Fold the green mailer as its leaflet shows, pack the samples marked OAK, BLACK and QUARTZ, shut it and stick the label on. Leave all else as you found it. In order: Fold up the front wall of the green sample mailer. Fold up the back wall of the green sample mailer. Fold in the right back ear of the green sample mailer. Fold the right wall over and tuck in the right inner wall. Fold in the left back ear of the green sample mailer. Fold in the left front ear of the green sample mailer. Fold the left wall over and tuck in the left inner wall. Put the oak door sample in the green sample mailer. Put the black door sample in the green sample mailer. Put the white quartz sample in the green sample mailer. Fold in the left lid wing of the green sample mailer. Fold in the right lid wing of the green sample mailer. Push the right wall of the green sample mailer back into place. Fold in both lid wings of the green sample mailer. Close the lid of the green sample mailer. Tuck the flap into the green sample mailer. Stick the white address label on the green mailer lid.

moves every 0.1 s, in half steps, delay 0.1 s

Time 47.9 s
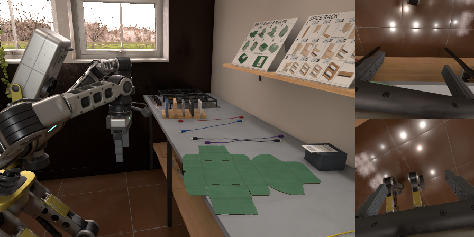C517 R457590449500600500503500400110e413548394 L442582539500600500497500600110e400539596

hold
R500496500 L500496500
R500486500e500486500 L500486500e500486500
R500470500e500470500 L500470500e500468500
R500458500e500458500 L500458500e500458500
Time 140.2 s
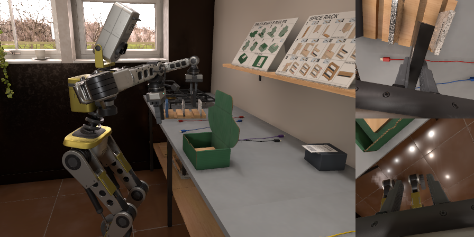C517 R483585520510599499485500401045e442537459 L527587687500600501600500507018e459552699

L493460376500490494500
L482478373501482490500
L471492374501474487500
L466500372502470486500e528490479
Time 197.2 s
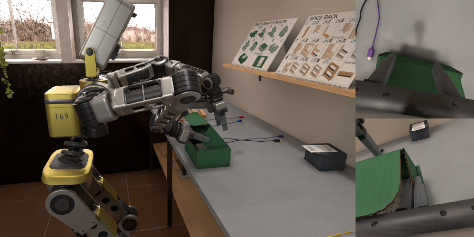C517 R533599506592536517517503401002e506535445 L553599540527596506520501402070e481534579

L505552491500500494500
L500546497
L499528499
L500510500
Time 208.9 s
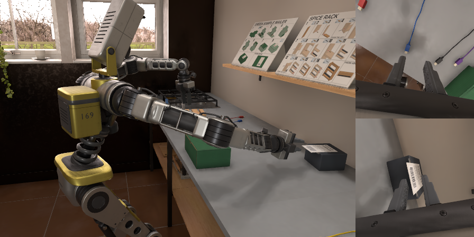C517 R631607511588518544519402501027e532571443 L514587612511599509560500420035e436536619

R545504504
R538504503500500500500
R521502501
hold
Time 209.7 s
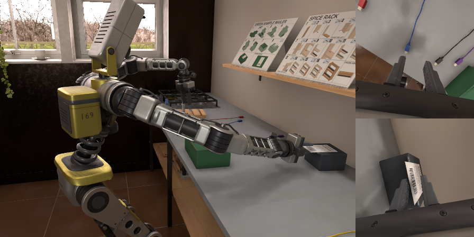C517 R641610512588516544517402501022e533578454 L514587612511599509560500420035e436536619

hold
R500500500500500500484
hold
hold
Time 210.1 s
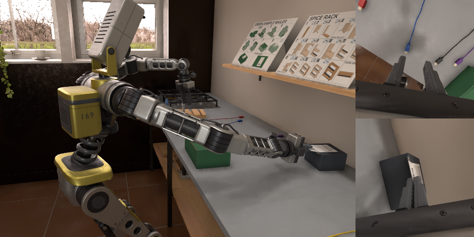C517 R641610512588516544517402501000e533578454 L514587612511599509560500420035e436536619

hold
hold
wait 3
R501500499
R500500497
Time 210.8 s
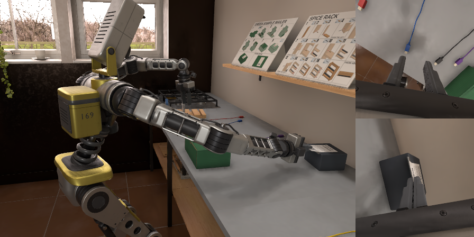C517 R641610512588516544517402501000e533578454 L514587612511599509560500420035e436536619

hold
hold
R501484499
R501468499
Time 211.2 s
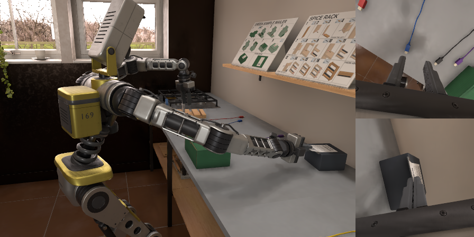C517 R641610512588516544517402501000e533578454 L514588612511599509560500420035e436536619

R500454497
R497448500
R497442500
R492436500
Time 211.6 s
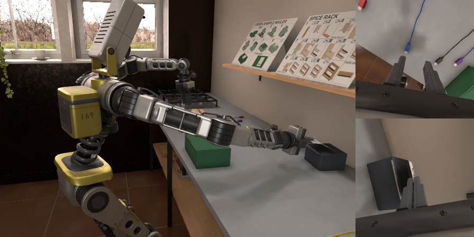C517 R641599512588516544517401501000e534571450 L514587612511599509560500420035e436536619

R468434502500498500500
R437440506e487434447
R409460521500494500500
R392478542500488500500
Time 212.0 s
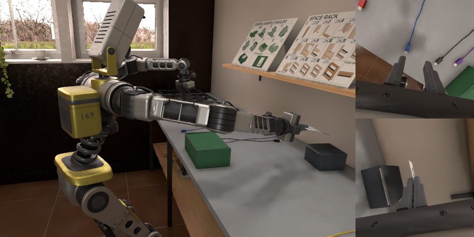C517 R631586513588516545517401501000e533558442 L514587612511599509560500420035e436536619

R383492557500484500500
R380498566500482500500
R380498569500482500500
R380498569500482500500
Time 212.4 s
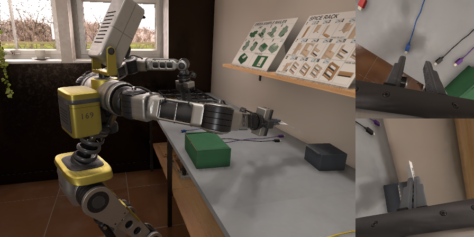C517 R605585525582516555517402504000e529555433 L514587612511599509560500420035e436536619

R380500569500482500500e506498508
R380502569500482500500e510496518
R380498569501482499500e514502526
R380500566501482499500e518502533
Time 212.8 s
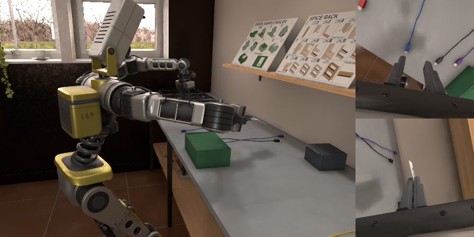C517 R579584540574516565516402506000e530555435 L514588612511599509560500420035e436536619

R382500564501484501500
R380500566501484501500
R380502566500482500500
R382500564500482500500e524508580
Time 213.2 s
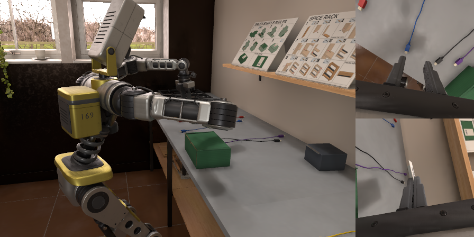C517 R553585554565516574516402507000e534556444 L514587612511599509560500420035e436536619

R382500564500482500500e521504594
R380502566500482500500
R380502566500484500500
R389500560500484500500e499516609
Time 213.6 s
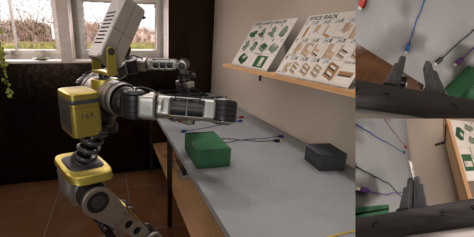C517 R526585568555516582515402509000e539559464 L514588612511599509560500420035e436536619

R430500536
R478500512
R500500500
R501500499500498500500
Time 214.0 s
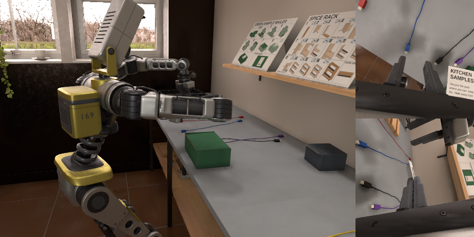C517 R514585575551516585514402510000e538561480 L514587612511599509560500420035e436536619

hold
hold
B500500499
B498500492
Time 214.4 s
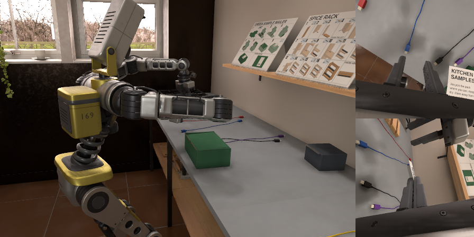C517 R514585575550516585514402510000e538561480 L514587612511599509560500420035e436536619

B496500478
B493500462
L503500497 B491500448
R501498499500502500500 B489501438
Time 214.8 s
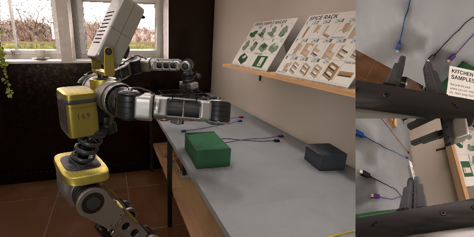C517 R518585565557516581515402509000e535561471 L520588603512599508553500415035e442536617

B488501432
R499500499 B488501430
L501498499 B488501432
B489501438
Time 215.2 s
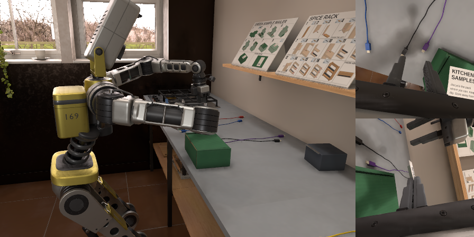C517 R523585541573516567516402506000e521561447 L534588577513599505535500406035e459536608

B491500447
L499500501 B493500459
R501500501 B495500474
R500500503 L499500504
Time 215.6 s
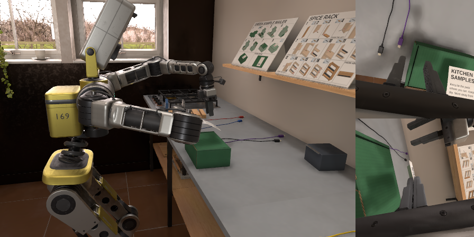C517 R524585523582516555517402503000e506561429 L540587557514599503520500402035e472536597

hold
L500502503
hold
R500500500
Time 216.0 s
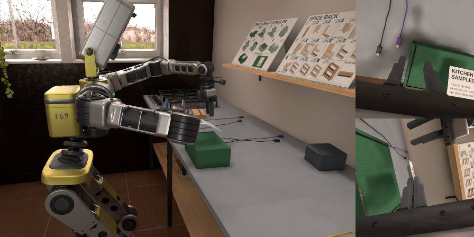C517 R524585523582516555517402503000e505561427 L540587557514599503520500402035e473536597

hold
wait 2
R503542503 L508508453
R504582507 L516518408
R503584503e496548510 L519526389
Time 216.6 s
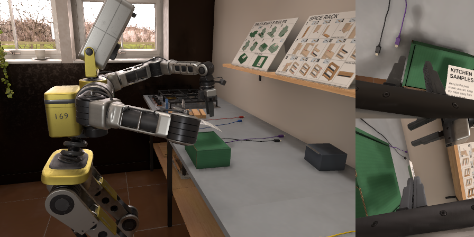C517 R524588523582516554517402503000e505563428 L540588554514599503520500402035e474536594

R497564500e496532507 L517532398
R494546500 L513552413
R496534499 L509572432
R497520500 L505568463e510528471
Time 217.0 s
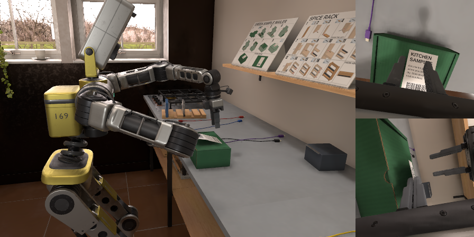C517 R524603524582516555517401503000e503572430 L544596531514599503520501402035e482540578

L501552490
L501536501
L500526500
L500514500
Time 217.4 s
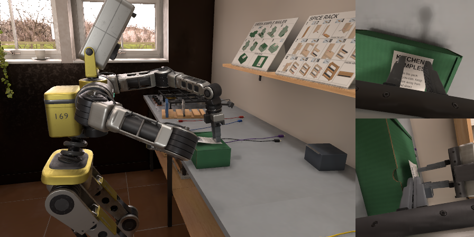C517 R524605524582516555517402503000e503574430 L544608527514599503520500402035e484546574

hold
hold
hold
R499494499500500500512
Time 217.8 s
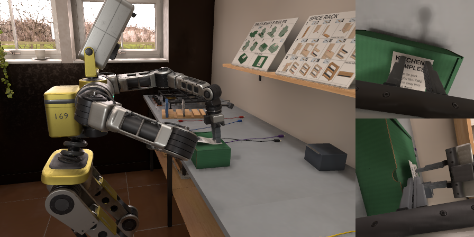C517 R524605524582516555517402503000e503574430 L544609527514599503520500402035e484546574

R499492499
R499494499
R499498499500500503500
R491496497496500516500
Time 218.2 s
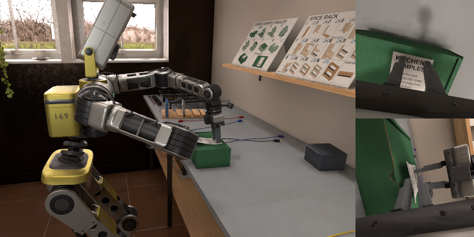C517 R523604524582516555517401503012e503573430 L544609527514599503520500402035e484546574

R480492495494500530500 L497508500
R473490494493500537500e507462490 L490498499
R474490489491500541505 L479486496
R488486472489500547500 L462484494
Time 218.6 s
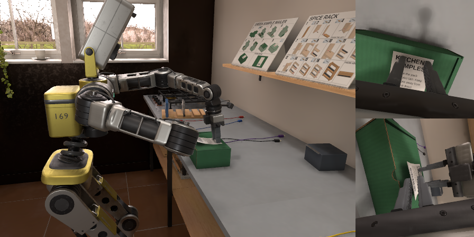C517 R520603523578533554535407507012e504568428 L544609527514599503520500402035e484546574

R501482452488500554510 L449492490
R509476435489500556500 L460508493
R516472425490500554517 L483522495
R527470413492500547500 L497524497
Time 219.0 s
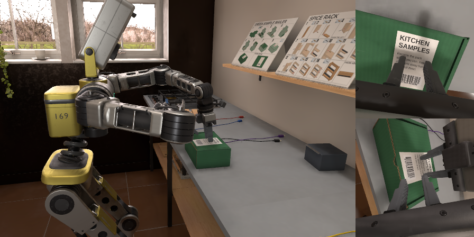C517 R519598513559564550567427514027e500555415 L535607525514599503520500402035e482544579

R537466400493500540516
R542466391493500537500 L493502499
R545466391493500534500 L481488496
R530474421495498526500 L463482493e492480514
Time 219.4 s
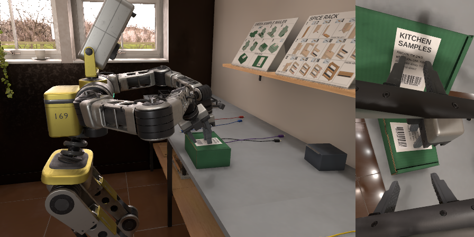C517 R527591492536581545586452517060e486547398 L534609525514599503520500402035e482545580

R509488467 L447486489e489478520
L455506493e495490511
R499502501e500494500 L479524496
Re500494500 L496524499
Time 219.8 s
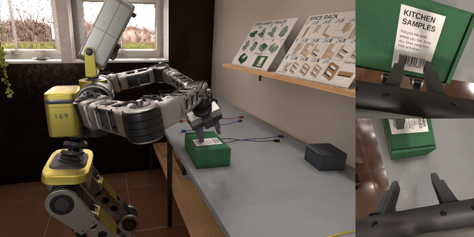C517 R531587481527586544591462518060e482547394 L525607523514599503520500402035e481541583

L500512500
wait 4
R501502501
hold
hold
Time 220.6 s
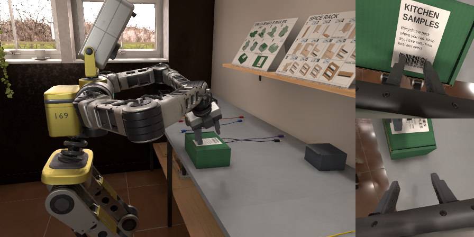C517 R530587482527586544591462519060e482546394 L524609523514599503520500402035e481542583

L500502503
L496470510499496501500
L492436526499492501507
L482430551499482499500
L473446576496474499513
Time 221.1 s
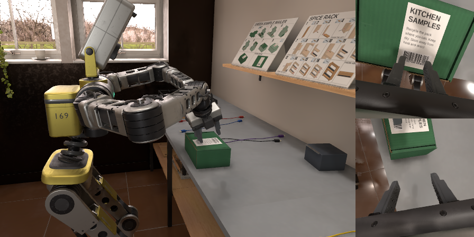C517 R531588482527586544591462519060e482546394 L523603525513599503523500403035e479539586

R501500501 L469456589496470499500e449474578
L466458592496468499506e443476575
L466460592496468502500e440484573
L466460592496468502506e436488568
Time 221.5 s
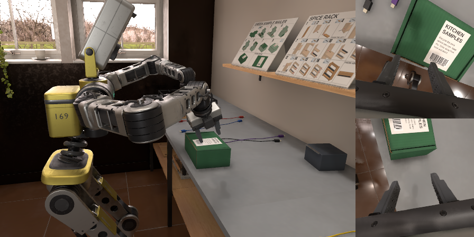C517 R531587482527586544591462519060e482546394 L517592544514599503543496410054e468533602

L466460592497468500500e433492563
L469462586497470500500e434496556
L480478553497482500500
L492494517
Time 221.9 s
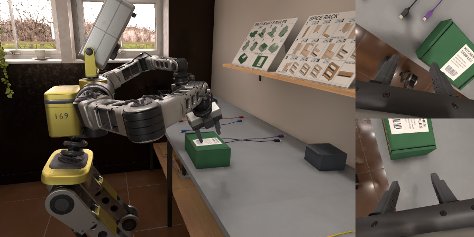C517 R531587482527586544591462519060e482546394 L509583563514599503563493423060e454531616

L500500500
hold
hold
hold
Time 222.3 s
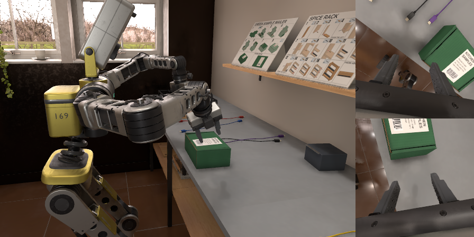C517 R531587482527586544591462519060e482546394 L508582566514599502565493425060e452532618

hold
L501500499
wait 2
L500502500500498500500
hold
L500500500
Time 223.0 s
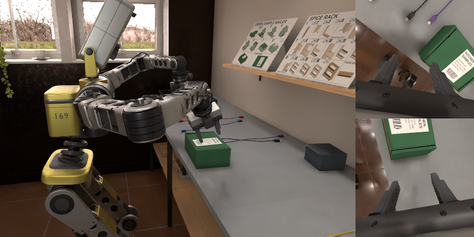C517 R531587482527586544591462519060e482546394 L509582565514599503566493425060e452531617

hold
hold
hold
hold
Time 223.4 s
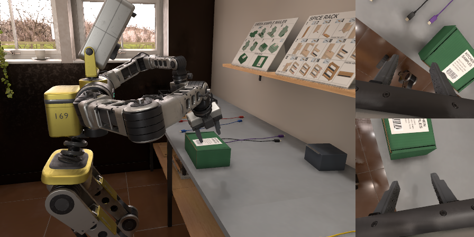C517 R531587482527586544591462519060e482546394 L509582565514599503566493425060e452531617

hold
hold
hold
hold
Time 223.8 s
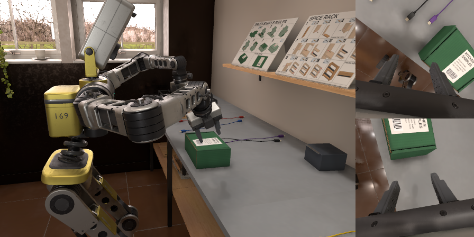C517 R531587482527586544591462519060e482546394 L509582565514599503566493425060e452531617

done
